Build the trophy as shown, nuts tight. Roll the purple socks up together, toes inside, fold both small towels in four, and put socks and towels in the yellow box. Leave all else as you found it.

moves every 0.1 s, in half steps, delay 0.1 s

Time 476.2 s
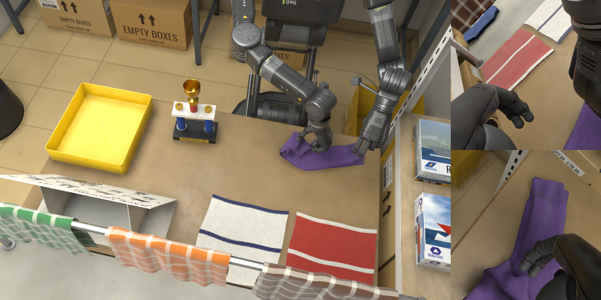C558 R569781437457589511587545478050t515514624i524579625m506580625r490540566l479539559e513718488 L606763423500600500541500591044t515483624i524424625m506424625r490460566l479461559e647762498

R478482503493500469500
R476490504493500471500
R474494502493500471500
R474498502493500471500
R474496502491500471500
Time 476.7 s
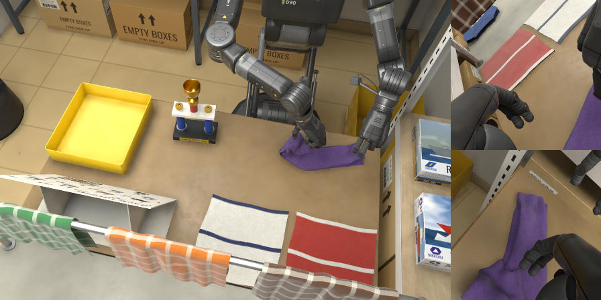C558 R566778437481598505595520476052t515513624i524580625m506580625r490540566l479539559e494721491 L606763423500600500541500591044t515483624i524424625m506424625r490460566l479461559e647762498

R474498502493500471500
R474498502493500471500
R476498502494500473500
R480498501495500479500
R486498502495500485500
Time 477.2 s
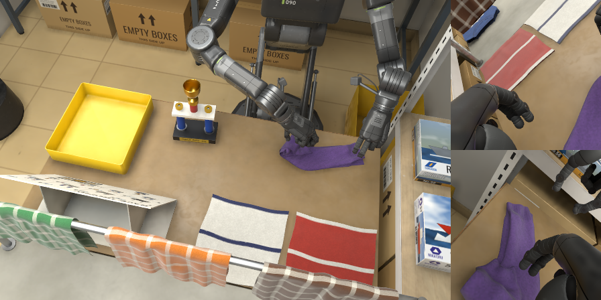C558 R560778437506600498597494475052t515513624i524580625m506580625r490540566l479539559e481730497 L606763423500600500541500591044t515483624i524424625m506424625r490460566l479461559e647762498

R492498503
R496498503499500496500
R500498502
hold
hold
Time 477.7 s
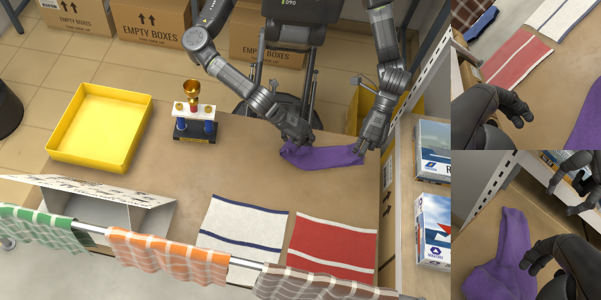C558 R559778437513599496596486475052t515513624i524580625m506580625r490540566l479539559e478732500 L606763423500600500541500591044t515483624i524424625m506424625r490460566l479461559e647762498

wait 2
R497502505500506498500t500506500i500495500m500495500
R493506507499512496500
R487510510497520494500t500506500i500495500m500495500e470504517
R485512510497524494500t500504500i500498500m500498500
R486514512497526492500t501513498i499494499m500494499r500500498l500500498
